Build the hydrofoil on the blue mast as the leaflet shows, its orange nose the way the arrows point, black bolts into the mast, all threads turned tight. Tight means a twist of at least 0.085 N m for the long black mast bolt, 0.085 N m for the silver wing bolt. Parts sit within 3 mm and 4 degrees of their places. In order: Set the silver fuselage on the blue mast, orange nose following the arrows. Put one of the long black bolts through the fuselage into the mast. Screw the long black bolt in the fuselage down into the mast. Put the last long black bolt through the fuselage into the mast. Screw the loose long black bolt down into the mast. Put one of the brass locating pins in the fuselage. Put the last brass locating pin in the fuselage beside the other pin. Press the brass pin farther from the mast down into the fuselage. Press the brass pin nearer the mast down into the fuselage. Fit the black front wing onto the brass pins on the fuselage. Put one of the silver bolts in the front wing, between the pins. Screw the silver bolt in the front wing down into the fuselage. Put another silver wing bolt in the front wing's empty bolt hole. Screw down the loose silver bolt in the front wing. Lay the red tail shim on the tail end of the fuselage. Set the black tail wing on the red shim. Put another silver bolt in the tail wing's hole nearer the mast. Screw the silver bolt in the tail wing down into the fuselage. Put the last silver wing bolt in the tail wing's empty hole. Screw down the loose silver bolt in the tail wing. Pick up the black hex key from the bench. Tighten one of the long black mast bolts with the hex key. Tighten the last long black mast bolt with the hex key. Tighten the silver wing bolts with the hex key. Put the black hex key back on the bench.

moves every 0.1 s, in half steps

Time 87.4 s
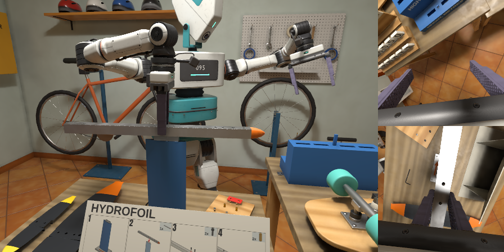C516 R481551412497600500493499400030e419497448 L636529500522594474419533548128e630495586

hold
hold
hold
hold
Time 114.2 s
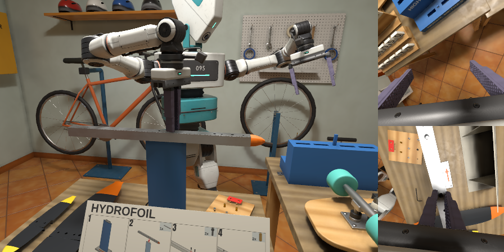C516 R489548411500600501460501408016e424493447 L636529499522594474419533548128e630496586

R500500500498380499500
R500500500500380500500e500502500
R500500500500382500500
R502500501500382500500
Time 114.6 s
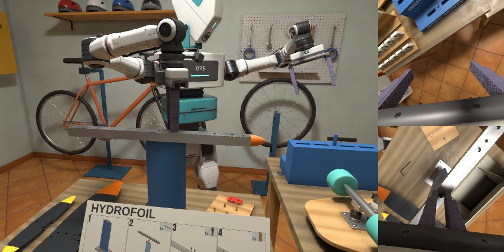C516 R489548411500600500547500412016e424494446 L636529500522594474419533548128e630496586

R500500500500380500500
R498500499500380500500
R500500500500380500500e500500500
R500500500500380500500
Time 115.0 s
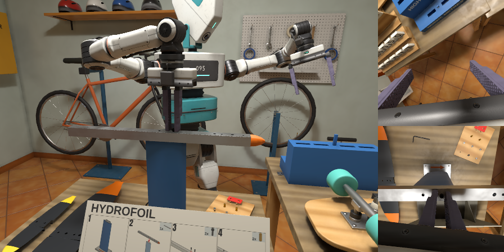C516 R489548411500600500598500482016e424495446 L636529499522594474419533548128e630496586

R500500500500380500500
R500500500500382500484
R500500500500382500500
R500500500500388500500
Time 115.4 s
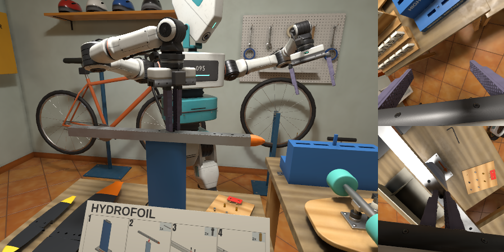C516 R489548411500600500577500564009e424497446 L636529499522594474419533548128e630496586

R500500500500430500500e500498500
R500500500500474500500
hold
hold
hold
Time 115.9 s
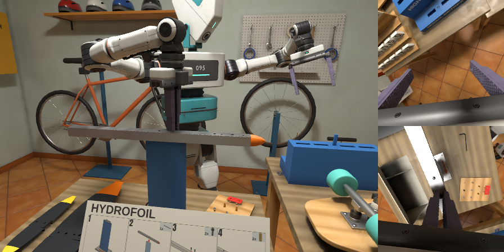C516 R489548411500600500561500579008e424497446 L636529499522594474419533548128e630495586

hold
R500500500500550500500
R500500500500600500500
R498500499500618500500
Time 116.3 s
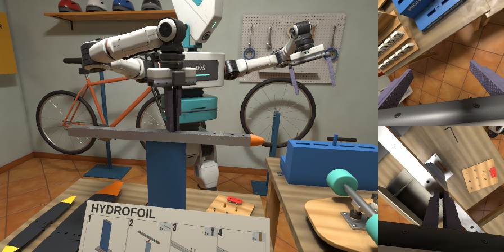C516 R489548411500600500591500542008e424497446 L636529500522594474419533548128e630495586

R498500499500620500500e499490502
R498500499502620501500
R498500499502620501500
R498500499499620502500
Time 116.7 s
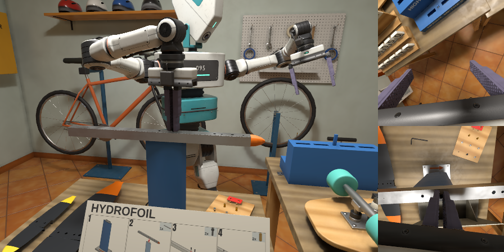C516 R489548411501600501590500456008e424496446 L636529500522594474419533548128e630495586

R498500499499620502500
R498500499500620500500e499486504
R496500499502620501500
R496500499502618501500
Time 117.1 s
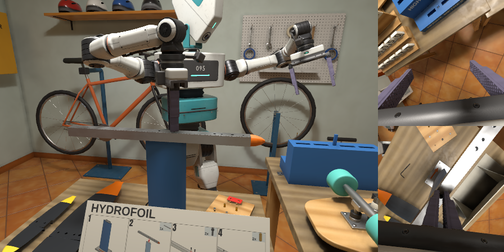C516 R489548411501600501522500402008e424494447 L636529500522594474419533548128e630496586

R496500499499618502500
R496500501499620502500
R496500501501620502500
R496500501501620502500e501488502
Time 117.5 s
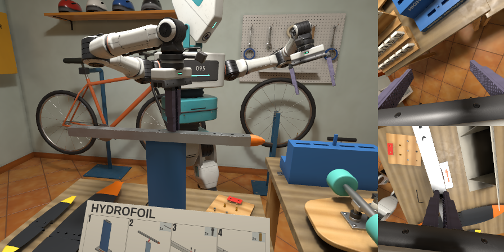C516 R489549411501600500438501422008e424493447 L636529499522594474419533548128e630496586

R498500501501620502500
R498500501500620500500
R498500501500620500500
R498500501502620501500e501488502
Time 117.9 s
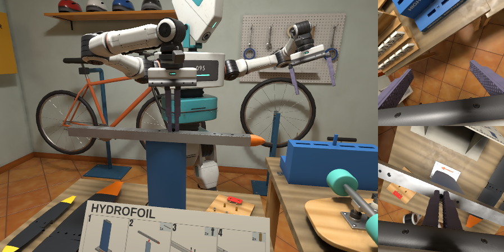C516 R489549410501600500400501500008e424491447 L636529499522594474419533548128e630495586

R498500501502620501500
R498500501501618502500
R498500501501618502500
R499500502502620501500e501488504
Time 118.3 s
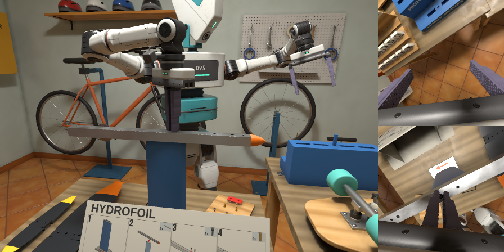C516 R489549411500600500437500578008e424489448 L636529499522594474419533548128e630495586

R499500502502620501510
R499500502502620501508
R499500502499604502500
R500500500499520502500
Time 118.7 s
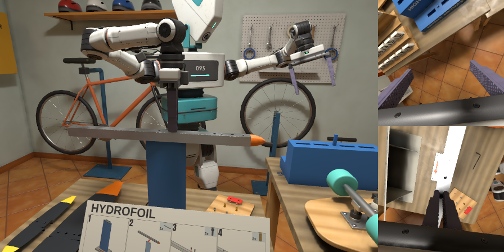C516 R489549411500600500508500600016e424487449 L636529499522594474419533548128e630496586

R500500500500430500500
R500500500501388498500e499506498
R500500500500382500500
R500500500500380500500
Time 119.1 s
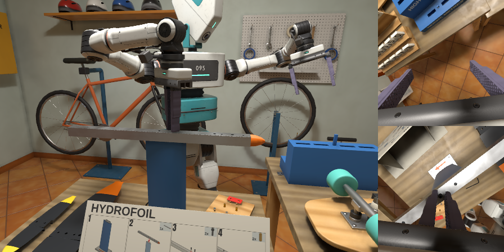C516 R489549411500600500434500575016e424488448 L636529499522594474419533548128e630495586

R500502500500380500500
R498500499500380500500
R500500500500380500500e498506499
R500500500499380498500
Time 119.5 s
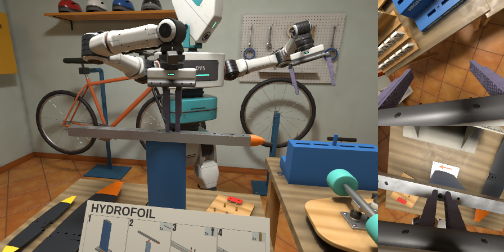C516 R489549411500600501400500495016e424491447 L636529499522594474419533548128e630495586

R500500500499380498500
R500500500500382500500
R500500500500382500500e502502499
R501500498500380500500
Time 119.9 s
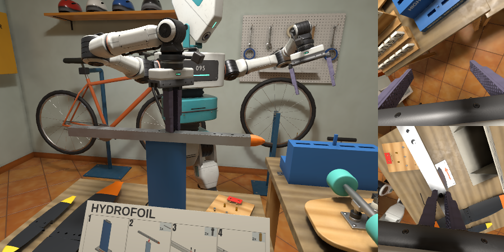C516 R489549411500600500441501419016e424492447 L636529499522594474419533548128e630495586

R500500500500380500500
R500500500500380500500
R500500500500380500500
R500500500501382498500e498504499
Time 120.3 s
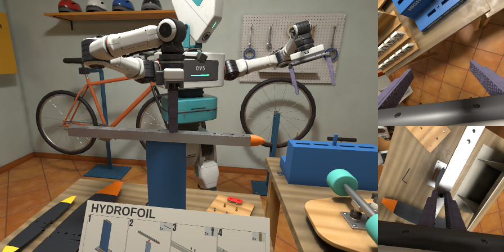C516 R489549411500600500526500404016e424494446 L636529499522594474419533548128e630495586

R500500500501382498500
R500500500500380500500
R500500500500380500500
R502500501500380500500
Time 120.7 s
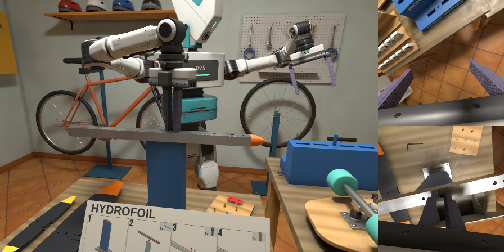C516 R489549411500600501592500460016e424496446 L636529499522594474419533548128e630495586

R500500500500380500500e500502500
R500500500498380499500
R500500500499382498484
R500502500500382500500
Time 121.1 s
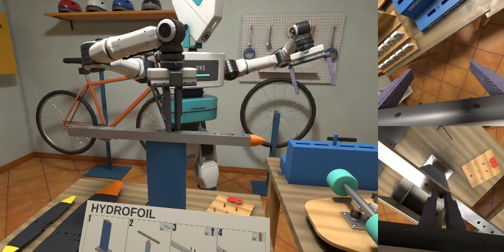C516 R489549411501600500589499546016e424497446 L636529500522594474419533548128e630495586

R500500500500388500500
R500500500500430500500e502494501
R498500499500474500500
R500500500500496500500
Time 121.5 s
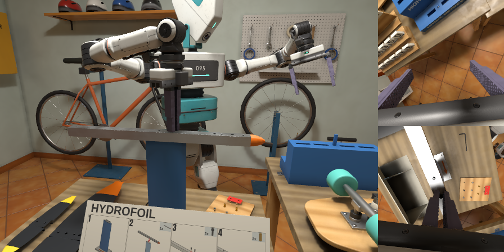C516 R489549411500600501561499579009e424497446 L636529500522594474419533548128e630496586

hold
hold
hold
R498500499500550500500
R498500499500600500500
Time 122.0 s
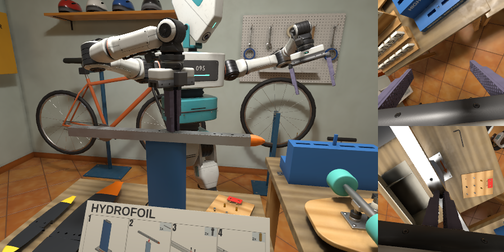C516 R489549411501600500579499561009e424497446 L636529500522594474419533548128e630496586

R498500499499618502500
R498500499501618502500
R498500499502620501500
R498500499500620500500e497490503
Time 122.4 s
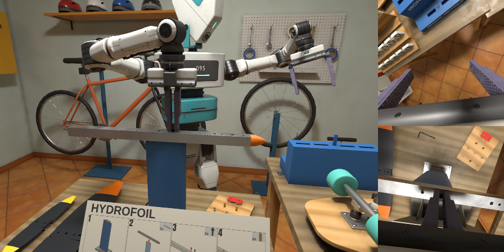C516 R489549411501600501597500477009e424496446 L636529500522594474419533548128e630496586

R498500499499620502500
R498500499499620502500
R498500499500620500500
R498500499500620500500
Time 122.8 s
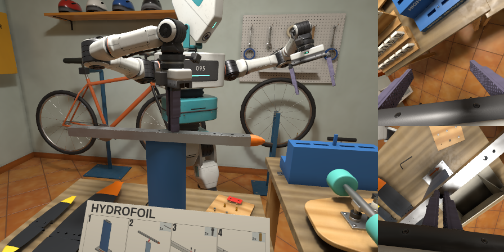C516 R489549411501600500543500409009e424495446 L636529499522594474419533548128e630496586

R496500499500620500500e499488502
R496500499501618502500
R496500501501618502500
R498500501499620502500
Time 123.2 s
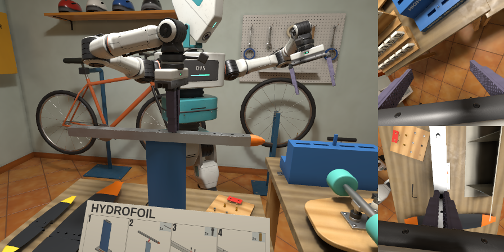C516 R489549411500600500457500410009e424493447 L636529499522594474419533548128e630495586

R498500501500620500500
R498500501500620500500e499488504
R498500501502620501500
R498500501502620501500
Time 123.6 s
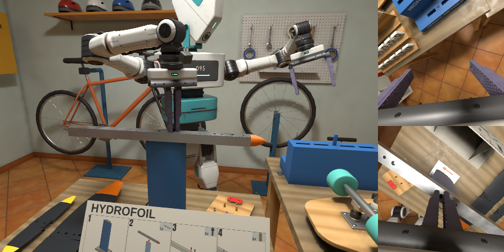C516 R489549411501600500402501478009e424491447 L636529499522594474419533548128e630496586

R498500501501620502500
R498500501501620502500e503486503
R498500501502618501500
R498500501500618500500
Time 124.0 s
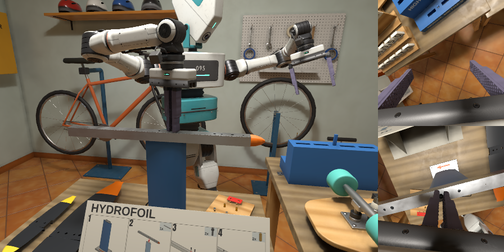C516 R489549411501600500422500562009e424489448 L636529499522594474419533548128e630495586

R498500501502620501500
R499500502502620501510
R499500502501620502507e505484504
R499500502501604502500
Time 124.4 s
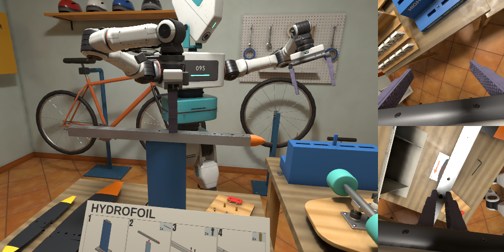C516 R489549411500600500498500600019e424487448 L636529499522594474419533548128e630495586

R500498500500520500500
R501500498500430500500
R500500500500388500500
R500500500500382500500
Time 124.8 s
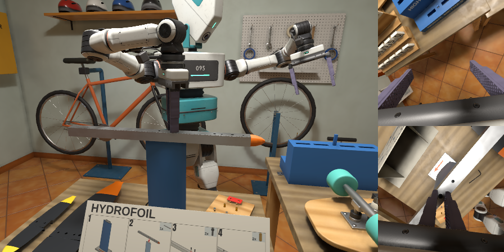C516 R489549411500600501452500588016e424488448 L636529499522594474419533548128e630495586

R500500500500380500500
R500500500500380500500e498504499
R500500500501380498500
R500500500501380498500
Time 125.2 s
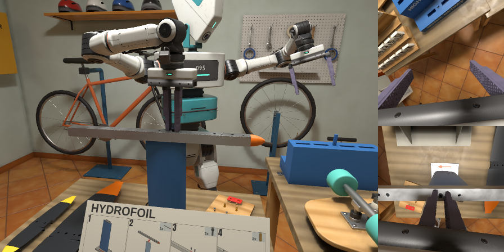C516 R489549411500600501402500518016e424490447 L636529500522594474419533548128e630495586

R500502500498380499500
R500500500498382499500
R500500500500382500500e500502500
R501500498500380500500
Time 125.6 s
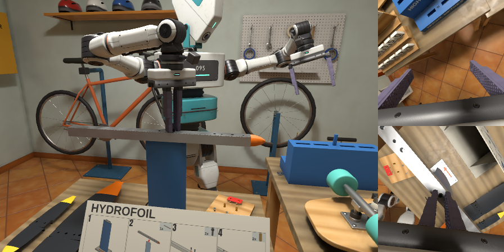C516 R489549411500600500424500435016e424492447 L636529500522594474419533548128e630495586

R500498500500380500500
R500500500501380498500
R500500500501380498500
R500502500500382500500
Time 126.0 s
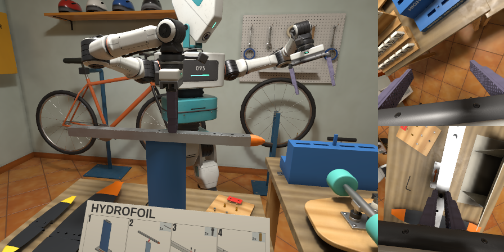C516 R489549411501600500504500400016e424494446 L636529499522594474419533548128e630495586

R500500500500382500500e500500500
R500500500500380500500
R500498500500380500500
R500502500500380500500
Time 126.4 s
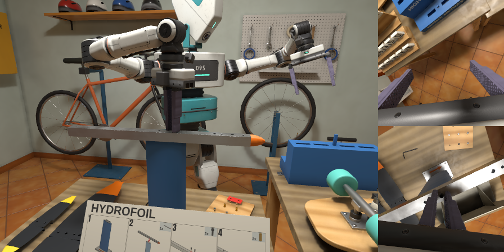C516 R489549411500600500580500441016e424495446 L636529499522594474419533548128e630495586

R500500500500380500500
R500500500500380500500
R500500500500380500500e500500500
R500500500501382498484
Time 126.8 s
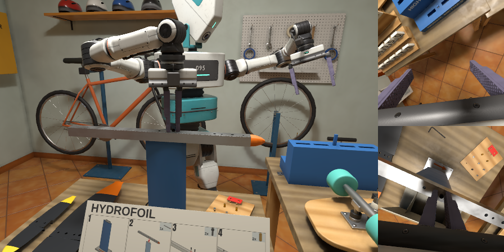C516 R489549411500600501597500526016e424496446 L636529499522594474419533548128e630495586

R500500500501382498500
R500500500498388499500
R500500500498430499500
R500500500500474500500
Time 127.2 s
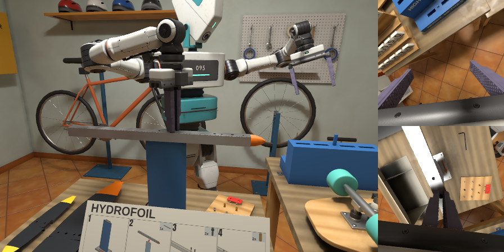C516 R489549411501600500562499579009e424498446 L636529500522594474419533548128e630495586

hold
hold
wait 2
R500500500499550502500
R500500500499600502500e501488502
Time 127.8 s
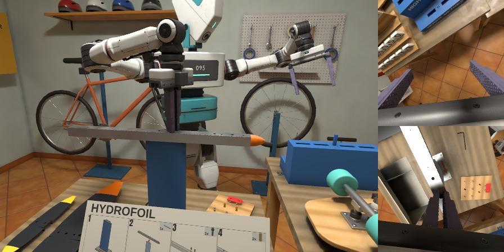C516 R489549411500600500572500569009e424498445 L636529500522594474419533548128e630495586

R498500499500618500500
R498500499500620500500
R498500499500620500500
R498500499502620501500
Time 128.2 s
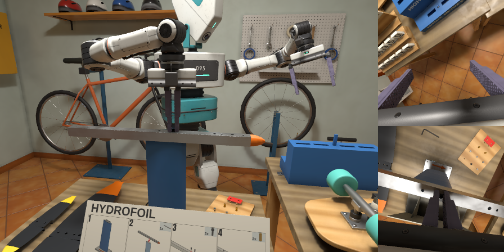C516 R489549411500600500599500488009e424496446 L636529500522594474419533548128e630495586

R498500499502620501500e499492502
R498500499499620502500
R498500499499618502500
R498500499499618502500
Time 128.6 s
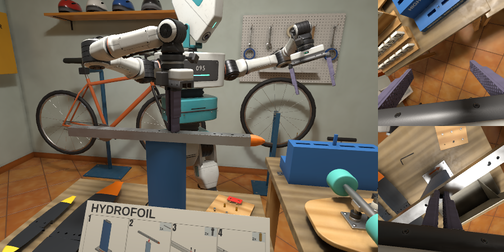C516 R489549411500600500553500415009e424495446 L636529499522594474419533548128e630495586

R496500499500620500500e497490503
R496500499502620501500
R496500501502620501500
R498500501499620502500
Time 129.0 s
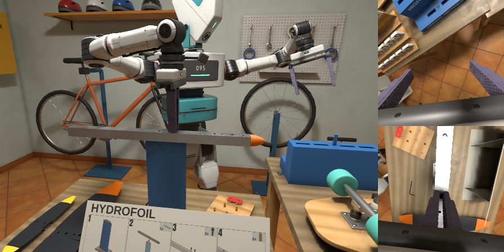C516 R489549411501600501467501406009e424493447 L636529499522594474419533548128e630495586

R498500501499620502500e501488502
R498500501501620502500
R498500501502620501500
R498500501502618501500
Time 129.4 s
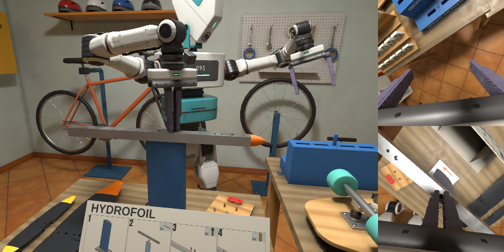C516 R489549411501600500405501468009e424492447 L636529499522594474419533548128e630495586

R498500501502618501500e499488504
R498500501501620502500
R498500501499620502500
R498500501499620502500
